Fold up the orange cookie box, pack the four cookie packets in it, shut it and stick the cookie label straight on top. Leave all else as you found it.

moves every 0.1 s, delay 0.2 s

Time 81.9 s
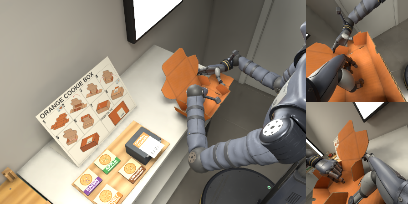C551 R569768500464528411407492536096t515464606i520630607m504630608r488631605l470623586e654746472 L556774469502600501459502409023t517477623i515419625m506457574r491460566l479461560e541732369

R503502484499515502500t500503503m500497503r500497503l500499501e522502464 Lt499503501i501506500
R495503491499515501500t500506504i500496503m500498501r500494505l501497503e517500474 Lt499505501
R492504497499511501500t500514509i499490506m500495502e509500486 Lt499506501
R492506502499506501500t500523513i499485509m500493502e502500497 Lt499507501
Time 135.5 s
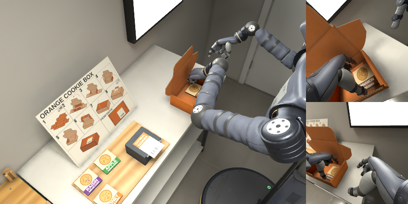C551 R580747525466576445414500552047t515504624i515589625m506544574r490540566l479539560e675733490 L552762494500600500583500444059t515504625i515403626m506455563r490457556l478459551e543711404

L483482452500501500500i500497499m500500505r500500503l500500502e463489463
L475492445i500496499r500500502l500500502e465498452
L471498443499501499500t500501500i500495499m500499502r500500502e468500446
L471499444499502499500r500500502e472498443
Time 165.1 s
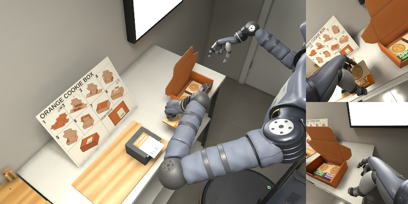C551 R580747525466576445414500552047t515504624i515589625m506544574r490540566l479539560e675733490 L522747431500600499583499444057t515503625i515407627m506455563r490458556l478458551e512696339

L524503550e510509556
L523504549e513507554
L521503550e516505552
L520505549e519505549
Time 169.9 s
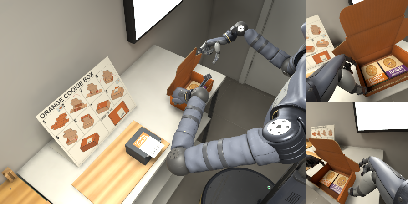C551 R566743518466571439411498546048t515504624i515591625m506544574r490540566l479539560e664734493 L532757462518594530583502445051t516500625i516411626m506456571r490460563l479461557e519711357

R505508474509496504500i501496500 Lt501480500i500510499m500500497r500500497l500500498
R498508473513499505500 Lt500487500i499499500m500500497l500500498
R492507475515501505500i501496501 Lt501491501i499493501m500500497r500499497l500500498
R488507478516502506500 Lt501495500i499491501m500500497l500499498
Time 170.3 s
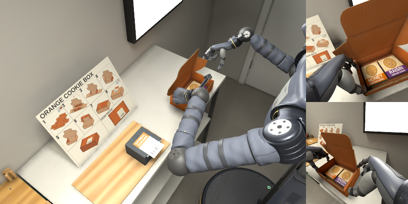C551 R570745508466576445409489541048t515504624i514590625m506544574r490540566l479539560e671736487 L533757462518594530583502445042t515498625i517426625m506456567r490460560l479461554e519711356

R484506481516502507500 Lt501497500i499489501m500499498l500499499
R480506484516502507500i501498500 Lt501499500i499487501m500499500r499498500l500498500
R478505489516501507500 Li499486500m500500502r499499501l500499501
R477505493516500508500i501500500e490510481 Lt500501500i499485500m500501503r500500503l500500502
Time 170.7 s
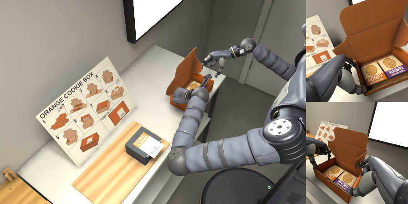C551 R565747500457583466413471539046t515504624i515587626m506544574r490540566l479539560e674740476 L533757462518594530583502445042t515498625i516425625m506456564r490459557l479460552e519711357

R477504497515500508500i501502500e489508484 Lm500501504r500501503l500501503
R477504501513500508500 Lt500499500i499485500m500500504r500501503l501501503
R478504504512499507500i501503500 Lr500500503l501501503
R480505505510499506500i501504500 Lt499500500m500500503
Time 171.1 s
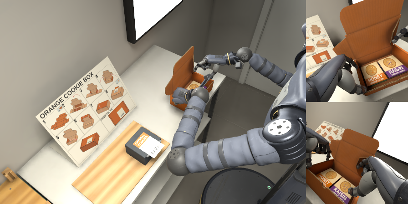C551 R556749497447584486417453530046t515504624i515586626m506544574r490540566l479539560e671744468 L533757462518594530583502445044t516498625i516422625m506456568r490459560l478460555e519711357

R487503504506500504500i500504500 Lr500500502
Ri500504500 Lt499502500i499491500l500500501
R498501502i499504499 Lm500500501
Lr500500501
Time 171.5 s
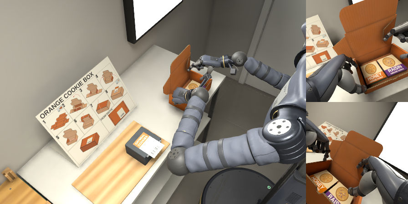C551 R549750499441581495421443523047t515504624i516588626m506544574r490540566l479539560e668745468 L533757462518594530583502445044t516496625i516417626m506456571r490459563l479461557e519711357

Ri499504499 Li499491500
Ll500500501
Lm500500501
R500501501499500499500
R510498500492500495500
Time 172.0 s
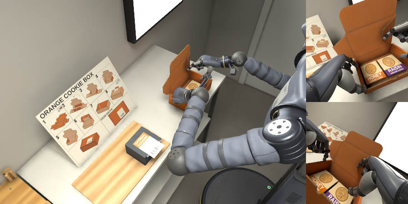C551 R549749499441581495421443523048t515504624i515590625m506544574r490540566l479539560e668745468 L533757462518594530583502445044t516496625i516417626m506456572r490459564l478461558e519711357

R521495500485500490500
R525493502482501488500i500501500
R523493505482502487500i500500501
R520494510483502486500i500499501
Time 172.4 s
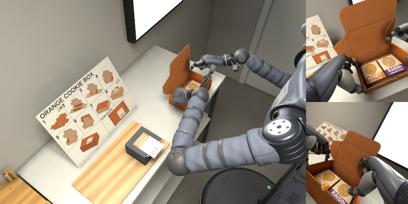C551 R555748498447583486417452529048t515504624i515591625m506544574r490540566l479539560e670744469 L533757462518594530583502445044t516496625i516417626m506456573r490459564l478461558e519711357

R516495515483502486500
R513495522483503486500i500498500e491491527
R510496526485505486500t500499500i500500499 L498510500
R504499519493505489500 L498504500
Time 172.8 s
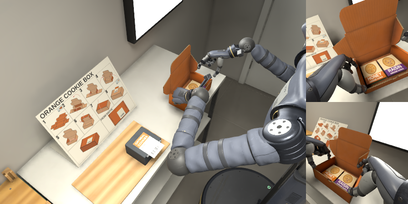C551 R565745501462586466412478541048t515504624i515591626m506544574r490540566l479539560e671741478 L533757462518594530583502445044t516496625i516417626m506456573r490459564l478461558e519711357

R498502508501504493500t500498500i500502500 L498497500
R495504502504504495500t500499500 L496489495t499502499r500500501
R495503500505504495500t500498500 L493482487500500499500t499503499m500500501r500501502l501500501
R496503499506504495500 L485480477503501498500t499495500i500506500r500500501
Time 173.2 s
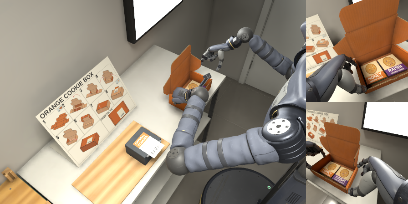C551 R568745508473586458413497549049t515503624i515591625m506544574r490540566l479539560e667738485 L532757462518594529584500445049t516497625i515410626m506456573r490459564l478461558e519711357

R496504499506504495500t500498500i500501500 L480482471505502496500t500499500i500501500m500500501r500500501e493484458
R495506498505504496500 L479489475509502493500t500490500i500507500m500500499r500500499e497486455
R495508498505504496500 L480495484512503491500t500501500i500499500m500500501r500500501
R495509497503503497500 L482499490513504490500t500501500i500498500
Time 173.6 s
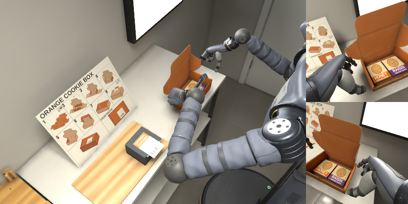C551 R566747508478592467416499555052t515501624i515592626m506544574r490540566l479539560e664738486 L526748452523591533583500444047t515496625i515412626m506456574r490460566l479461559e516704341

R496509496502502498500 L481498495514504490500i500497500m500500501
R496509495 L477496503514504490500
R496509495 L476493512512504491500
R496510495 L488494520508502494500r500500499
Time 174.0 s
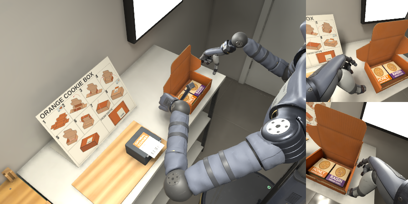C551 R564750507480594471418500558052t515501624i515593626m506544574r490540566l479539560e663739485 L519747449536581547580499440047t515496625i515411626m506456574r490460567l479461559e517702331

R497510495 L504497523
R499506497 L510499516
Ri500501500
R500500499
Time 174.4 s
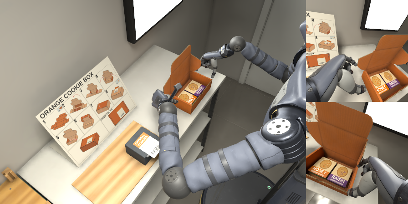C551 R562754505480594472419500558052t515501624i515592626m506544574r490540566l479539560e663740483 L514744456545571554578499437047t515496625i515411626m506456574r490460566l479461559e516702335

L501500499501501500500
L500500500
Ri501500500
Li501501500
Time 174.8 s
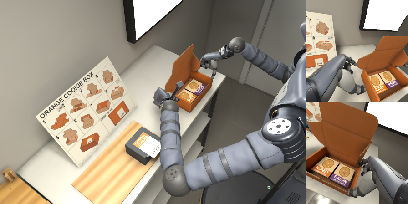C551 R562754505480594472419500558053t515501624i514593625m506544574r490540566l479539560e663740482 L516744458545571555577499437047t515496625i515410626m506456574r490460566l479461559e516703336

L500500499i501501499
R500500502500501500500 L494500495500502500500
R500500504 L486500492500504500500
R500499506500502500500 L481499500
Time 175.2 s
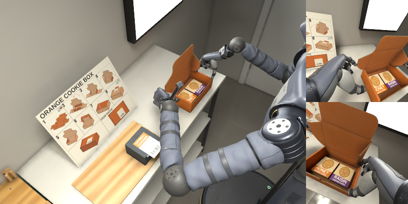C551 R562755505480594472419500558052t515501624i515593626m506544574r490540566l479539560e663741482 L515744458545571554577500436047t515496625i515411625m506456574r490460566l479461559e515701335

R500500506500502500500 L485500511i500499501e493490514
R500502504 L501500517
R500503503500501500500 L514500517
R501505501 L515500510
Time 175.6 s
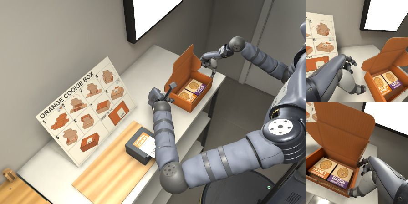C551 R562754507479594472420500560052t515501624i515593626m506544574r490540566l479539560e662740483 L509744458547570553575500434047t515496625i516411625m506456574r490460566l479461559e513697337

R501508500
R500510500 L501499499
R500509500 L501499499
R500510500i499501500 L507498496500501501500
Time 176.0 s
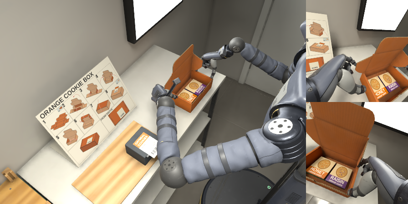C551 R562757508479594472421500561053t515501624i515593626m506544574r490540566l479539560e663741482 L514744463547571553575500434047t515496625i515410626m506456574r490460566l479461559e513700341

L512497493500502502500
L515499491500503502500
L517502490500504502500
L521504492500506503500i500502500
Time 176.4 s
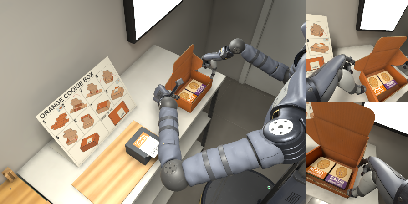C551 R562757508477594473421498561053t516500624i516592626m506544574r490540566l479539560e663741481 L518743460546571552574501433048t515496625i515409626m506456574r490460566l479461559e514700338

Rt499501500i498502499 L526506496500506505500i500503500
L529508504500504510500i500505500
L528508511500501514500
Ri498502500 L523507516500499517500i501504500e511526517
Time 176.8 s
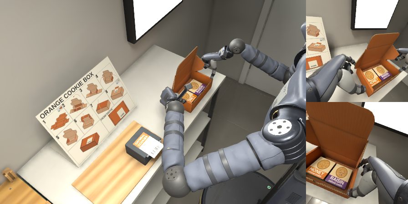C551 R562757508477594474421498561053t515500624i516592625m506544574r490540566l479539560e663741481 L527744456545575549569507428048t515496625i515408625m506456574r490460566l479461559e517705335

Rt499502501 L518506520500498518500i501504501
L513505522501498518500
L509505524501498517500
L504505525502499517500i501501500
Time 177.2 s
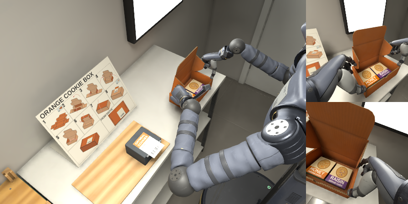C551 R562757507478594473420498561053t515500624i515593625m506544574r490540566l479539560e663741482 L535747461527582550566522428047t515496625i514411625m506456574r490460566l479461559e521713341

Rt499501500 L501505525503499518500
Rt500503500i500496500r500500499l500500499 L497505523503500517500i501498500
Rt500510501i500489501m500500497r500500497l500500497 L493504522502500515500i501497500
Rt500516500i500483500l501500497 L490504520502501514500i501496500e505504515
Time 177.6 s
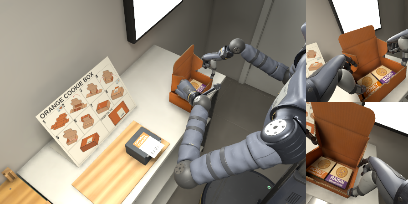C551 R562757507478594473420498560053t515501625i515593625m506544574r490540566l479539560e663741482 L536749471504585553560541431045t515496625i515415626m506456574r490460566l479461559e526722351

Rt500512501i500486501m500500497r500500497 L490504518503501512500e504502512
Rt500510501i500489501m500500497r500500497l501501497 L493503511502500507500i500496499e503502507
Rt499506500i500494500m500500497r500500497 L497502505i500495499
Rt498504500i500496500m500500497r500500497 L498501502
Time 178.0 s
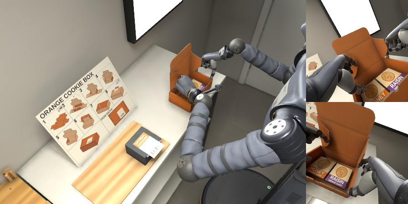C551 R562757508477594474421498561050t517502625i516590626m506544571r490540563l479539557e663741481 L532750480486581557548556432046t515496625i516413626m506456574r490460566l479461559e529724358

Rt498503500i500498500m500500497r500501498l500500498 L498500501500500500500
Rt498502500i499499500l500500499 Li500496500
Rt498501500i499500500m500500501r500501500l500500501 Li499497500
Rr500501502 Li499497500
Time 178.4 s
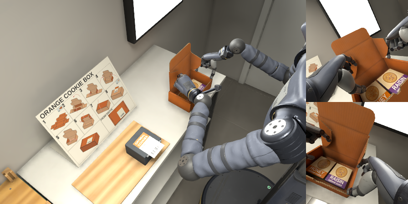C551 R562757508477594474421498561050t517501625i516590625m506544567r490540560l479540554e663741481 L532750480485581557548556433047t515496625i516411625m506456574r490460566l479461559e529724358

Ri499501500m500500503l500499502 L499501500499500498500
Rm500500503r500500502l500499502 L504497489497500490500
Rr500499502 L509494477495499480500
Rm500500502l500500502 L507492471493498475500i499499500
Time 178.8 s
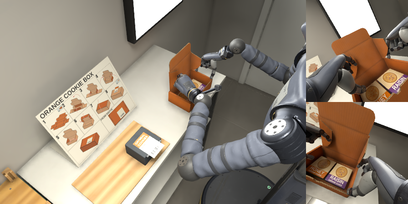C551 R562757508477594474421498561050t517501625i516590625m506544569r490541561l479540555e663741481 L532750480486581557549556432048t515496625i515409625m506456574r490460566l479461559e529724358

Ri499502500r499500502 L501492472492498475500t500497500i500504500e482477480
Rm500500501 L491487476491497477500i500506500
Rt498500500m500500501 L483482480491495479500t500493500i501509500
L479470491492494484500t500498500i500503500
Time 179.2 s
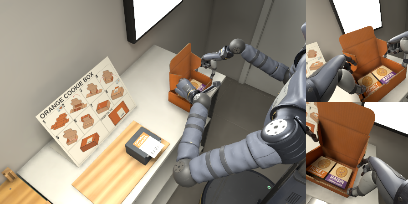C551 R562757508477594474421498561050t517501625i515590625m506544571r490540564l478539558e663741481 L535746467515586548566528430046t515495625i515411625m506456574r490460566l479461559e521715348

L478460502494493489500t500490500i500510500m500500498r500500498l500500498
L481455514495494493500t500496500i500507500m500500499r499500500l500501500
L484454523496495496500t500490500i500512500m500500501r500500501l500500501e487472531
L488455529496496498500t500491500i500505500m500500501r500500501l500500501e489469539
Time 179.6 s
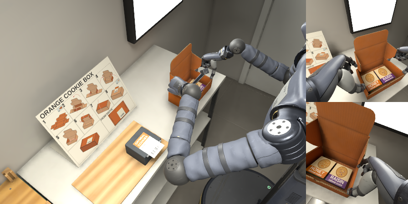C551 R562757508477594474421498561051t517501625i515590625m506544572r490541564l478540558e663741481 L528732463529586542576506435035t515488625i515420625m506456573r490460565l479461559e515704351

L492458533495496500500t500490500i500505500
L499465541492497503500t500497500i500505500
L505474546490498506500t500496500
L510487543491500506500t500494499i500506499
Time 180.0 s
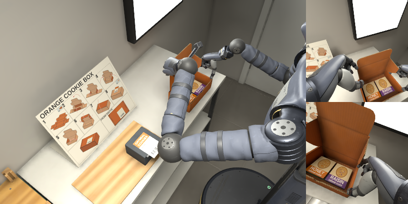C551 R562757508477594474421498561051t517501625i515590625m506544572r490541564l478540558e663741481 L524715473529588538580501439022t515479625i515427625m506457574r490460566l479461560e512694363

L510498534494500505500t500497500i500501500
L505503519t501492498i501509498m500500499r500500499l500500499
Lt500501500i500499500m500500501r499500500l501500500
Lm500500501r500500501l500500501
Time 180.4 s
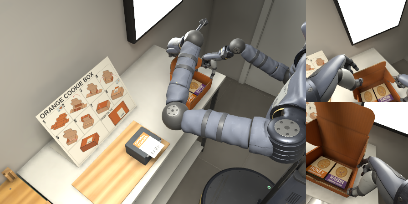C551 R562757508477594474421498561051t517501625i516590625m506544572r490541564l478540558e663741481 L527708490521594527580499440014t515473624i515433625m506457574r490460566l479461559e516684386

Lm500500501r500500501l500500501
hold
hold
L499501502
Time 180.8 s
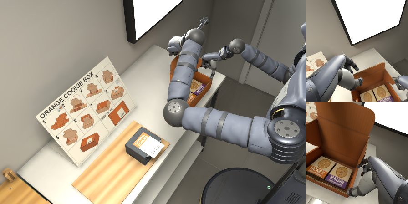C551 R562757508477594474421498561051t517501625i515590625m506544572r490541564l478540558e663741481 L528708491521594527580500440014t515474624i515432625m506457575r490460567l478461560e517684388

L498502502t500499500i500501500
L495508506t500493498i500505499m500500499r500500499l500500499
L492515510500501500500t500497500i500501500
L494518509t500497501i500502501
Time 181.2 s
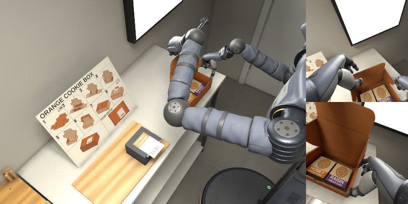C551 R562757508477594474421498561051t517501625i515590625m506544572r490541564l478540558e663741481 L527708492521594528580500440014t515474624i515432625m506457575r490460566l478461560e517684388

L497518504500501500500t500500501i500501501l501500500e501505500
L499512501t500501500i500501500
L499505501t501490498i501509498m500500499r500500499l501500500
Lt500499500i500502500m500500501r500500501
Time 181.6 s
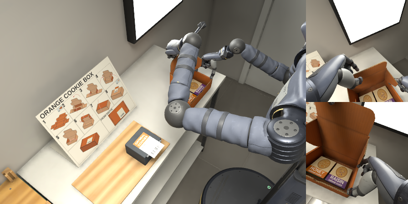C551 R562757508477594474421498561051t517501625i515590625m506544572r490541564l478540558e663741481 L526715494521594527579500439009t515470625i516435626m506457574r490460566l479461559e518687388

Lt500498500i500502500m500500501
Lt499500500i499500500m500500501r500500501
Lt501489497i501510497m500500498r500499498l500500499
Lt500498499i500502499m500500499r500500499l500500501
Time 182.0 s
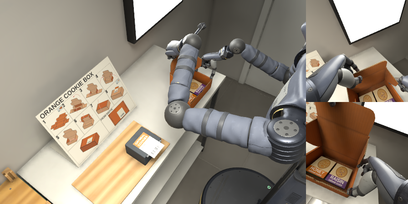C551 R562757508477594474421498561051t517501625i515590625m506544572r490541564l478540558e663741481 L526716494521594527579500439004t515467624i516438625m506457574r490460566l479461559e518687388

Lt501489497i502510497m500500498r500500498l500500499
Lt499503501i499497501m500500501r500500501l500500501
Lt501494498i501506498m500500499r500500499l500500499
Lt501486494i502514494m500500497r500500497l500500497
Lt502480492i503518492r500500497l501500497
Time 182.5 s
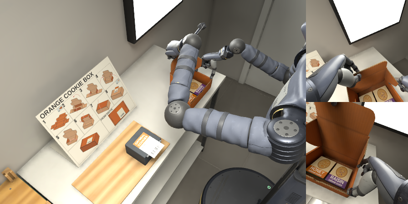C551 R562757508477594474421498561051t517501625i515590625m506544572r490541564l478540558e663741481 L526715494521594527579500439000t515461623i516444623m507457573r490460565l479461559e518687388

Lt502480491i503518491m500500497r500500497
Li504518491m500500497r500500497l501499498
Lt502480491i503519491m500500497l500500498
L499501501500500501500i502520491m500500497r500500497l500500498
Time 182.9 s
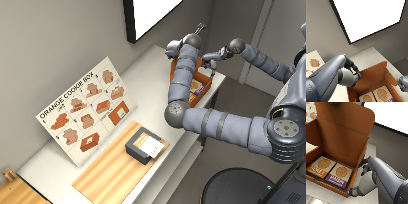C551 R562757508477594474421498561051t517501625i515590625m506544572r490541564l478540558e663741481 L526716494521594527580500439000t516458622i518446623m507456570r490460562l479461556e518687388

L503501498504500506500m500500497r500499497l500500498
L507502495509500512500t502480491i503521490m500500497l500499498
L508503494511500514500t503479491m500500497l500499498
L508504495511500514500m500499498r499499498
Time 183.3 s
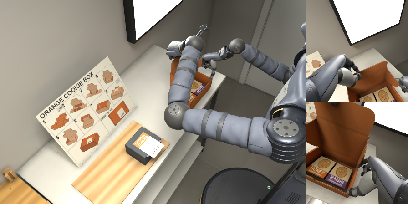C551 R562757508477594474421498561051t517501625i515590625m506544572r490541564l478540558e663741481 L527715493515594531579508440000t516458622i517446624m507456566r490459558l479460553e517688387

L507505495511500515500
L507506495511500515500i504522489m500499499l500499499e500512490
L507507495511500515500r500498499
L507509496511500515500
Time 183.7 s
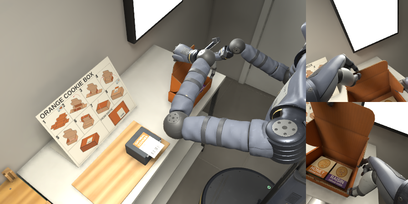C551 R562757508477594473421498561050t517502625i515591625m506544572r490541564l478540558e663741481 L530716491494588547575535443000t516457622i516445624m507455563r490458556l478459552e517694382

L507510496511500514500
R500509500 L507512496510500514500t501482491i504524487
L506514497510500515500e506517494
L505516497510500515500e507517495
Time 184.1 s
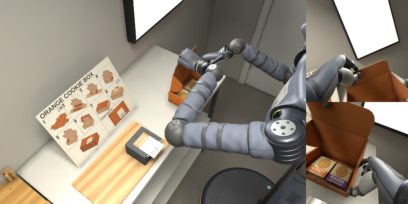C551 R562757508477594474421498561050t517502625i515591625m506544572r490541564l478540558e663741481 L533717488477575561564559452000t517456622i517444625m507455563r490457556l478458551e518700378

L504518497510500515500t501485493i505526486e509519495
L504520498510499515500e510519496
L502523499510499514500t500488495i505527487e511519498
L502526499510500514500e511518499
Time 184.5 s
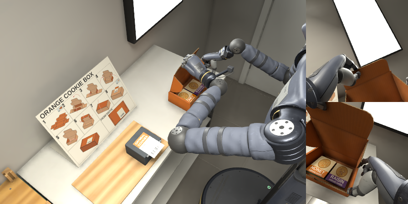C551 R562757508478594473421498561050t517503625i515592625m506544572r490541564l478540558e663741481 L536719486460554574546582465000t517452620i516441625m507455563r490457556l478458551e521709375

L501527500510500515500t501487494i505527488e511517501
L500527501508500513500e512515503
L500520501i504525489
L500512500498500498500t501489495i503518493
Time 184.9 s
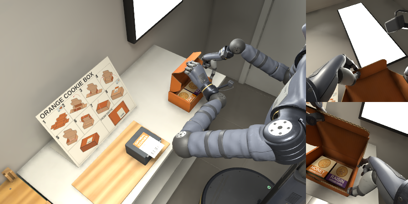C551 R562757508478594473421498561050t517503625i515592625m506544572r490541564l478540558e663741481 L537725485451534581529593478000t517452621i516441625m507455563r490457556l478458551e525714375

L500509500495499494500t501496498i501506498
L500509501494499494500t500500499i499499500
L500510501494500494500t501501499i500498500
L499509501494500494500t501499500i500501500
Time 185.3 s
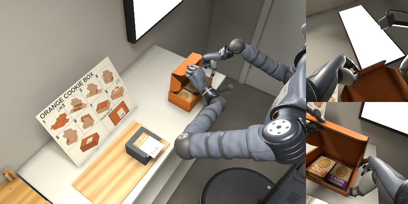C551 R562757508477594473421498561050t517502625i515592625m506544572r490541564l478540558e663741481 L539729484452536580531592477000t516454621i515439625m507455563r490457556l478458551e527717374

L499508500494500494500t500501500i500502499
L499508500494500494500t500506501i500499499m500500501
L499509501494499492500t499514502i500495499m500500502r500501502l501502503
L498509502493499491500i500498499m500501507r500502506l501503503e498498501
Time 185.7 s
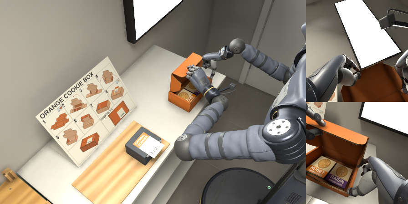C551 R562757508477594473421498561050t517502625i515592625m506544572r490541564l478540558e663741481 L540731483456545578537588471000t516455621i515435626m507455563r490457556l478458551e526717373

L497510502492499490500t499515502i500495499m500502508r500501504l500502505e497496501
L497510501491500490500t499511502i500497500m500501507r500503504
L497510501491500490500t500510501i501495500m499500505r500502504l501501503
L497511502491499490500t500508501i501496500l501500502
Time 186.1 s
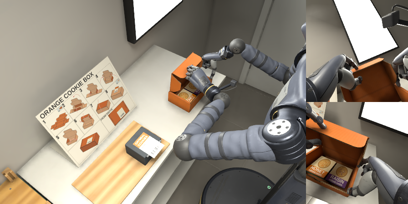C551 R562757508477594473421498561050t517502625i515592625m506544572r490541564l478540558e663741481 L541734483462557573548580464014t515471623i515427625m507457570r490458560l478461555e526716373

L495515503490499488500t500508500i501495499l501500502
L494517504490500488500m500500501r500500502
L495514504493500492500l500500501e497496502
Li499504500r500499501l500500501
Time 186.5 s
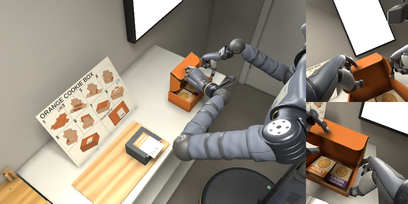C551 R562757508477594473421498561050t517502625i515592625m506544572r490541564l478540558e663741481 L541738483471570565559567455029t515481624i516416625m506457574r490461564l479461558e525715373

Li499506501r500499501
L498502502498500498500i499507501
L499493500494500492500
L500482499489499487500i500506500
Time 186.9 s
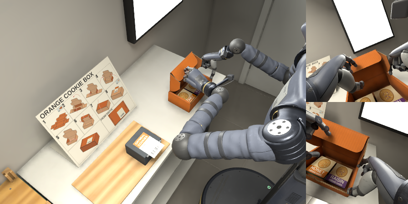C551 R562757508477594473421498561050t517502625i515592625m506544572r490541564l478540558e663741481 L541740483474573563562562453032t515483624i515416625m506457574r490460566l479461559e524714373

L500476499487499485500i500504500
L499475502488500484500e489475510
L494474505488500485500
L490473508488500485500i500502500
